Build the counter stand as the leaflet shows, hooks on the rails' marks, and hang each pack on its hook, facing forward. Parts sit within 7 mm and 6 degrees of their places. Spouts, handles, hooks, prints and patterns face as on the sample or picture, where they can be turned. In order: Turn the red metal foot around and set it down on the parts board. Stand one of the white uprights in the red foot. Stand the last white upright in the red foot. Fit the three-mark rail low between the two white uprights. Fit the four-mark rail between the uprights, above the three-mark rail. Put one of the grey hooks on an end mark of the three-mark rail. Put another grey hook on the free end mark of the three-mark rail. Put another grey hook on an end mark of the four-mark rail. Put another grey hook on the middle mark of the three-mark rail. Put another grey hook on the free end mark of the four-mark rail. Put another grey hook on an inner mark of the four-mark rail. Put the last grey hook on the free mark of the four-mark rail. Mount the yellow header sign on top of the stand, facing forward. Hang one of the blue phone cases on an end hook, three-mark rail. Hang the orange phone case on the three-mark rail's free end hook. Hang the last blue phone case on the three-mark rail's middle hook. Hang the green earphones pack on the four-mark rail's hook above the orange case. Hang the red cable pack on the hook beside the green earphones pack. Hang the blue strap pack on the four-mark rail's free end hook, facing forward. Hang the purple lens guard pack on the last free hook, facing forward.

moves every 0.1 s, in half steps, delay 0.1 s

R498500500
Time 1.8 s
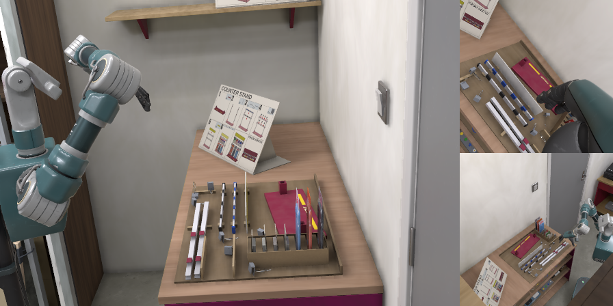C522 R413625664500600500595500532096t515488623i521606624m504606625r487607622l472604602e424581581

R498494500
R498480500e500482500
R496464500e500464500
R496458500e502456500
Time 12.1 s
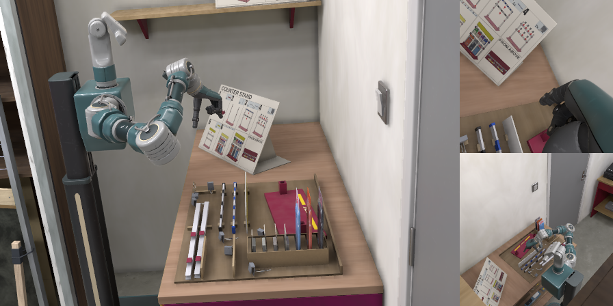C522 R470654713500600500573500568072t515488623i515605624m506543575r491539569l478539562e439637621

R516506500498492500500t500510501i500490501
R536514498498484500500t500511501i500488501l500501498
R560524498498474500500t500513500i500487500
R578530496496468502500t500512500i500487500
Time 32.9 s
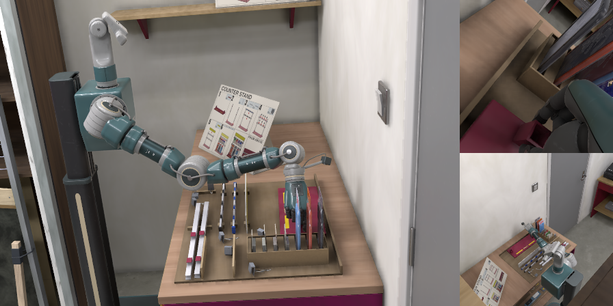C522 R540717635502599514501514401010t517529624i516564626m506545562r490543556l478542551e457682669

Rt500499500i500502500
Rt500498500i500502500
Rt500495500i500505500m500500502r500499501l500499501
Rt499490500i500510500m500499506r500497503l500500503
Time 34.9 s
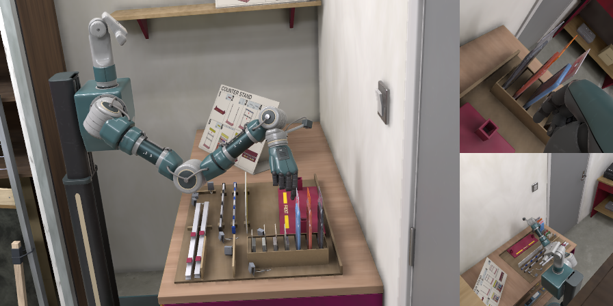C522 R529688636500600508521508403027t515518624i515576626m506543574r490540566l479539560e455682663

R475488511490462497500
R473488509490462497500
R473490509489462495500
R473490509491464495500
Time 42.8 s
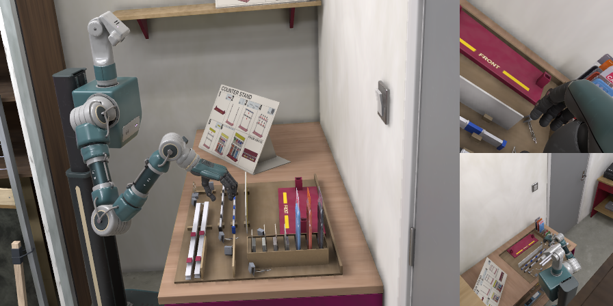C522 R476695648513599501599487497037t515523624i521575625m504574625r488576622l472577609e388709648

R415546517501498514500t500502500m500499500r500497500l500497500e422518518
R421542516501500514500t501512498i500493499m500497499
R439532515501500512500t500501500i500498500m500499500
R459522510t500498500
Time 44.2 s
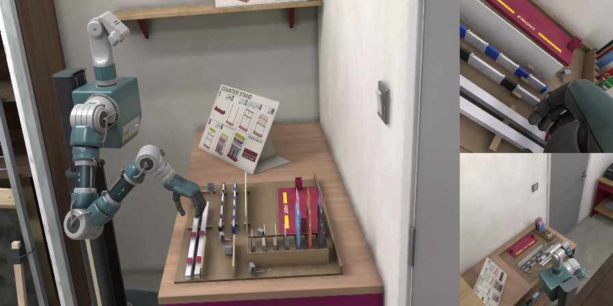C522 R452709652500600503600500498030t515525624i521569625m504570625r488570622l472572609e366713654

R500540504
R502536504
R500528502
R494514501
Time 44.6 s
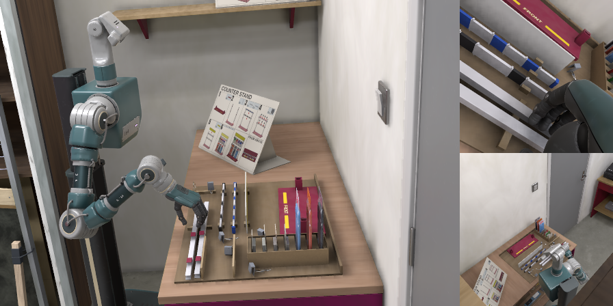C522 R453717653501600504600500498030t515525624i521569625m504570625r488570622l472572609e361715658

R488504503
R484500504
R482500504
R482500504
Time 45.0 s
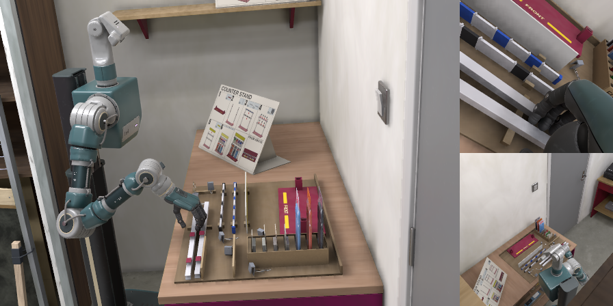C522 R451719653501600504600499498031t515525624i521570625m504570625r488570622l472572609e358715660

R484498504i500499500m500499500
R490486503
R500472500
R517464486
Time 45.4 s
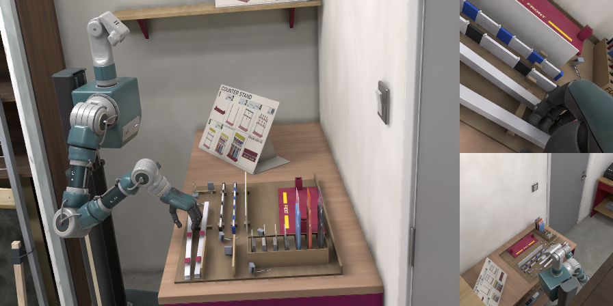C522 R448718653501600504600499498030t515525624i521569625m504570625r488570622l472572609e356714660

R531464473e551492468
R544474459
R549484453500502500500
R542490457
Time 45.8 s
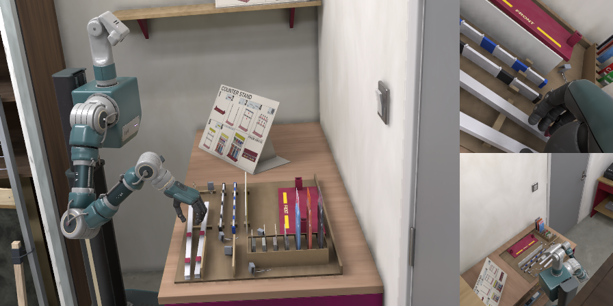C522 R454712648500600504600500498030t515525624i521569625m504569625r488570622l472572609e365713654

R529492471
R515496488
hold
hold
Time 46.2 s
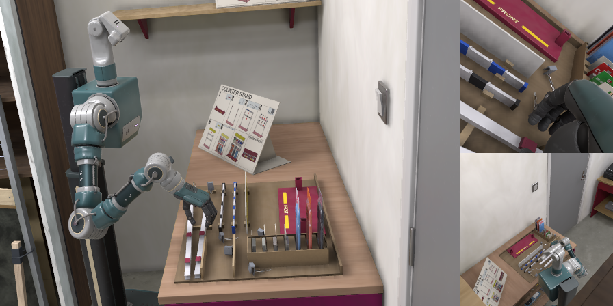C522 R461711641500600504600500497030t515525624i521569625m504569625r488570622l472572609e372711649

R498498502
R500500502
R502512502
R504528502498500498500
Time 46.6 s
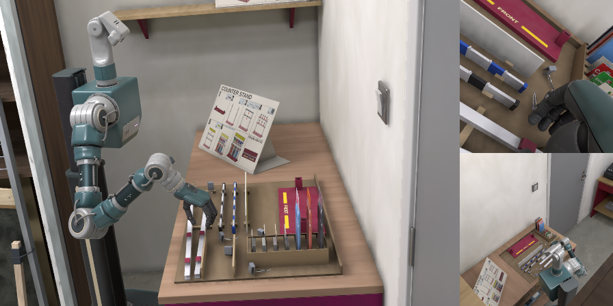C522 R461711641501600504600499497030t515525624i521569625m504569625r488570622l472572609e372711649

R502540504
R502542504
R502538504
R500532502
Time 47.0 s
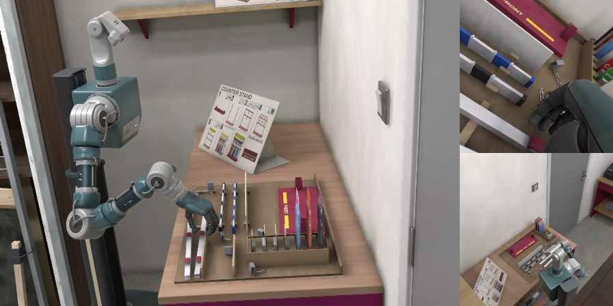C522 R462719641501600503600499497030t515525624i521569625m504569625r488570622l472572609e369712652

R498520502
R498506502
hold
Rt500502500i500498500m500498500r500497500l500498500
Rt500503500m500499500
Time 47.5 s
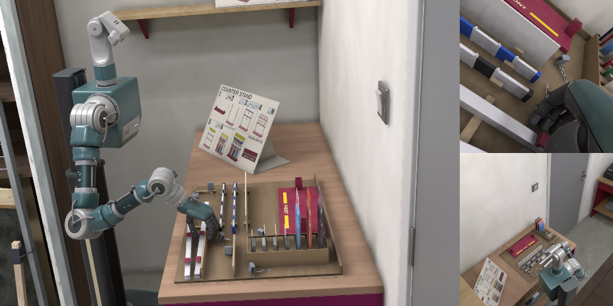C522 R462722641501600503600499497030t515525624i521569625m504569625r488570622l472572609e367713654

Rt501510498i500494499m500497499l500498500
Rt499500500i500499500m500499500
Rt500505499i500496499m500497499r500494500l500494500
Rt501513496i500493498m500496499l500494500
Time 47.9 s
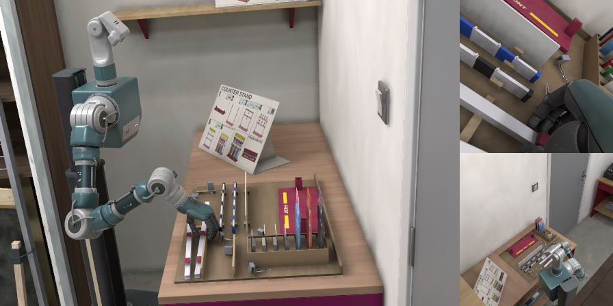C522 R462722641501600503600499497022t515529623i521565625m504567625r488567622l472569609e367713654

Rt502523492i500487496m500493498l500495500
Rt502523491i499489496m500494498
Ri499488496m500495498r500498500l501497500
Rt502520492i499487496m500495499
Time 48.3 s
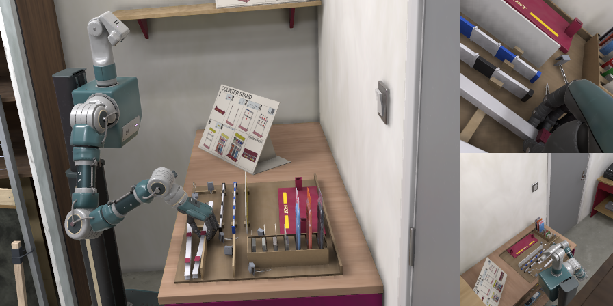C522 R462722641501600503600499497010t516537622i521561624m504562624r488562622l472565609e367713654

Ri500486496r500497500
Rt502521492i500485495m500494499r500495498l500497499
Rt502522491i500484495
R498496502m501494498
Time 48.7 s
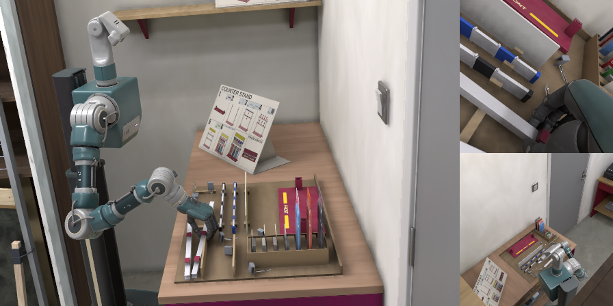C522 R462722641501600503600499497010t516536622i521561625m504561624r487560622l472564609e367713654

R496482502498498500500
R496462504498496500500
R501434508496490498500e531486473
R510416515492486499500
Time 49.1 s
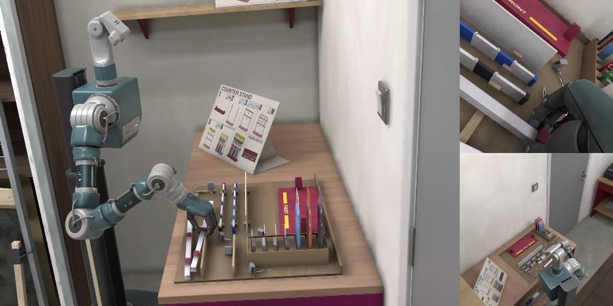C522 R462718641501600502600499499009t517536623i522561625m505560624r487559621l472563609e368712652

R527416527484480498500t501523490i498484494r500498500
R541426542478476498500
R547434549474474497500
R547436549472474497500t501523490r501497499
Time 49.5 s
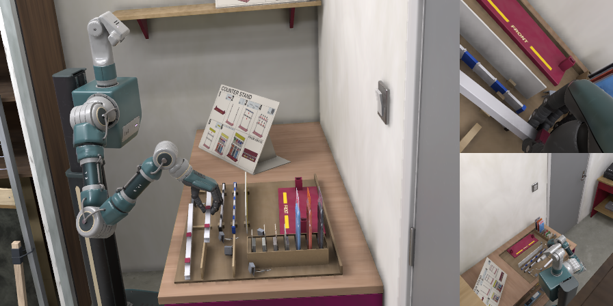C522 R468702647503599490599499515009t516536623i520561625m505560624r487559622l472562609e380707645

R545438549471474495500e577472484
R545440549473474493500
R546444551475474493500
R545446549475474493500
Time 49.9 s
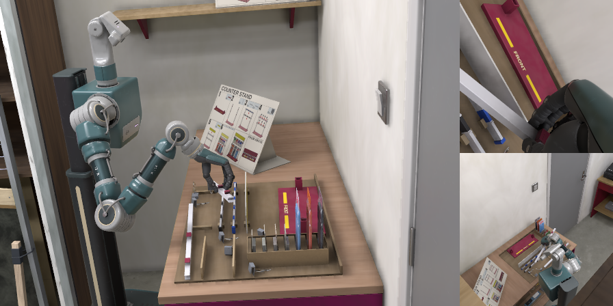C522 R478690656510595471594500533009t517536623i520561625m505560624r488559622l472562609e396701641

R545448549475474491500
R545450547475474489500
R543452548476474486500t500522490i500483493m500494497
R543454548476472486500
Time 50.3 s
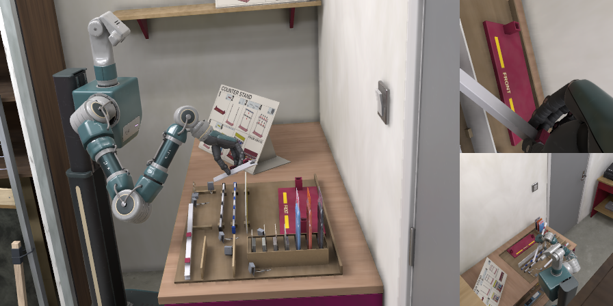C522 R488679665523588458587502550009t517536623i520561625m505560624r488559622l472562609e410694641

R543458548476472484500
R543460548476474484500
R543462548478474482500
R543462548480474482500
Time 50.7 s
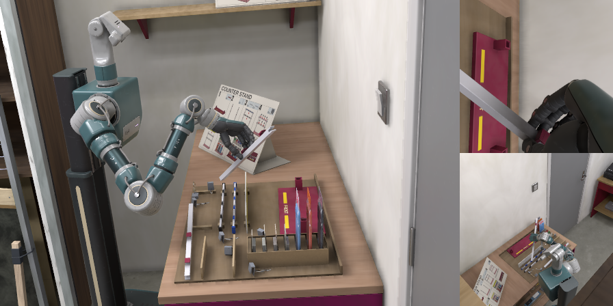C522 R499671674540576449576503565009t516536623i520561625m504560624r488559622l472562609e419689642

R543466546480474480500e526490515
R543468544480474480500
R543472546482474480500
R543472544484474478500
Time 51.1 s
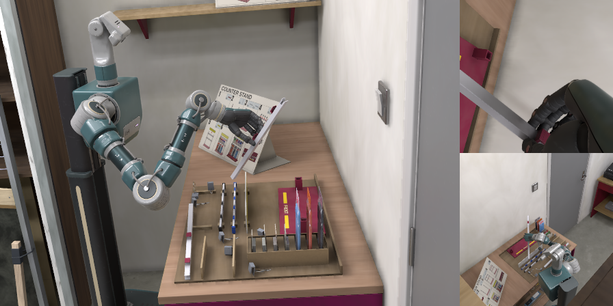C522 R509664683560562449563504578009t516536623i520561625m504560624r488559622l472562609e425686645

R543474544484474478500t499522491
R543476544485474475500
R543480544485474475500
R543482542487474475500
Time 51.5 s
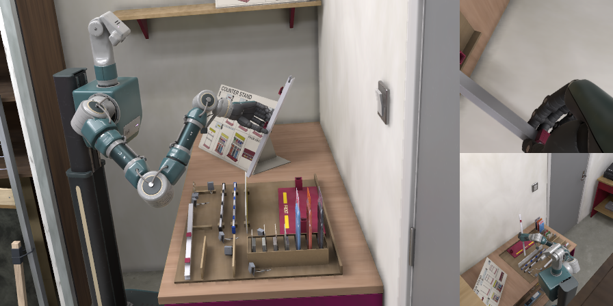C522 R519658692577545456548504588009t516536623i520560625m504560624r488559622l472562609e428684647

R545482542487472475500
R545486542489472475500
R545488542491474473500
R545490544491474473500
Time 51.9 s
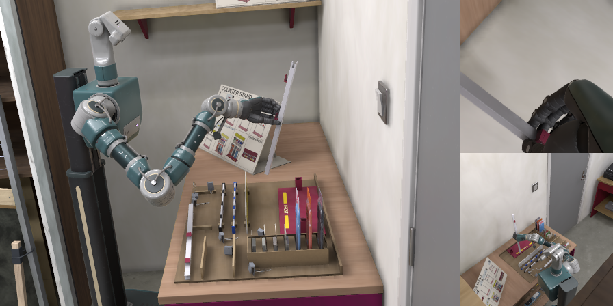C522 R529655701591527469531505595009t516536623i520560625m504560624r488559622l472562609e430684648

R545490542493474473500
R545494542493474473500t499523490r500499500
R542504540493474475500
R538514534493478477500
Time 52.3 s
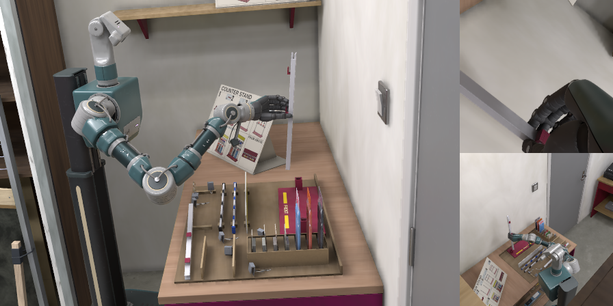C522 R539653710599508486514506599009t516536623i520560625m504560624r488559622l472562609e431682649

R522526520497486486500
R507534509499494494500r500497499
R498522504
hold
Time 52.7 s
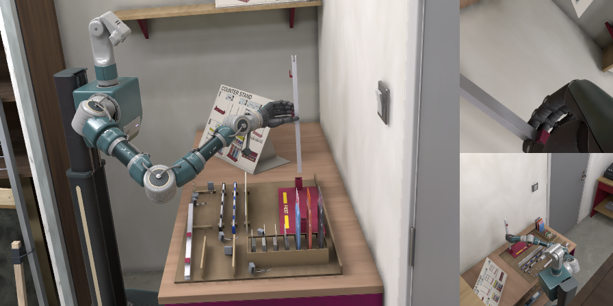C522 R543659714600499494506507600009t516536623i520560625m504560624r488559622l472562609e432681648

hold
hold
hold
R494504499
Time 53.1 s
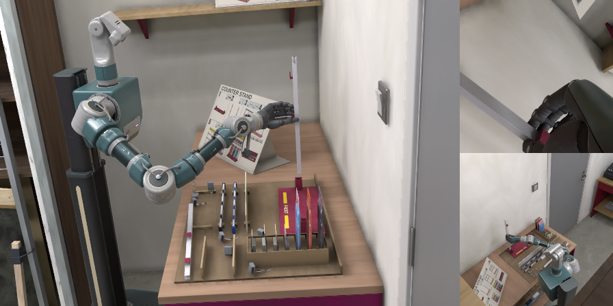C522 R543659714600499494506507600009t516536623i520560625m504560624r487559622l472562609e431681648

R491510495
R489512493
R491510493
R494506497
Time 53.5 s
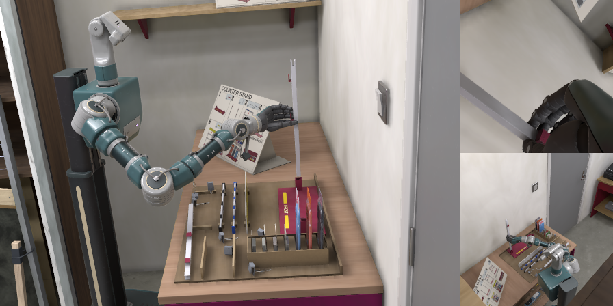C522 R542661712600499494506507600009t516536623i520560625m504560624r487559622l472562609e430682647

hold
hold
hold
hold
R498502504
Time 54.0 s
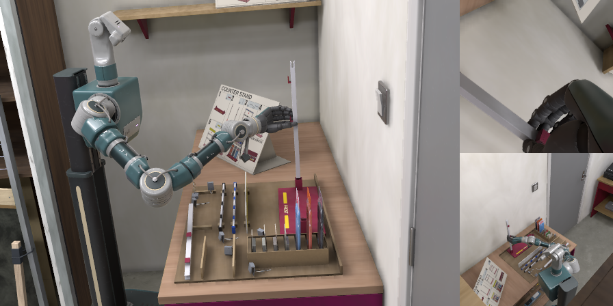C522 R542662711600499495506507600009t516536623i520560625m504560624r487559622l472562609e429682646

R500508504
R500514504
R498514504
R498512504
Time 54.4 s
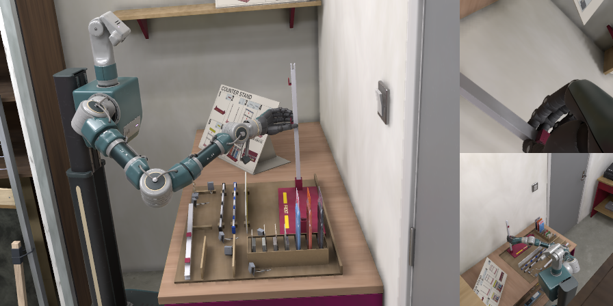C522 R542664712600499495505507600009t516536623i520560625m504560624r487559622l472562609e429683646

R498510502
R498506502
hold
hold
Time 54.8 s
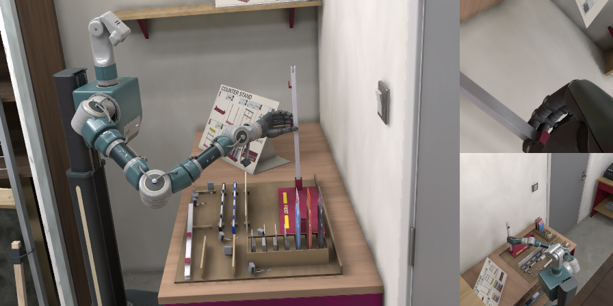C522 R542666712600499495505506600009t516536623i520560625m504560624r487559622l472562609e428684646

hold
hold
hold
R498496502
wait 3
R503508508498500502500t498522491i500483493
R507518511496498504500e509496507
R507526511496498504500
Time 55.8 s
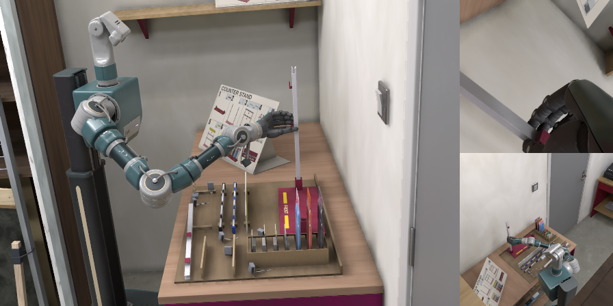C522 R543667712600500495505507600009t515536623i521560625m504560624r487559622l472562609e428683646

R503524506496500502500
R498524502
R498518502
R498512502
